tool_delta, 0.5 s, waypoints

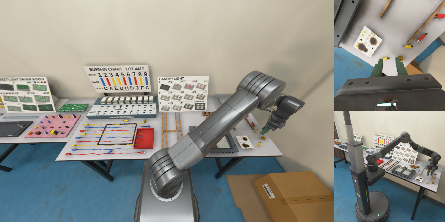R 626 601 419, -1 100 0, 71 0 70, 35. Base. Head 0 45. Camera 709, 0 71 71, 100 0 0

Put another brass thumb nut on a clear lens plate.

R462547529499500500500 B500500500
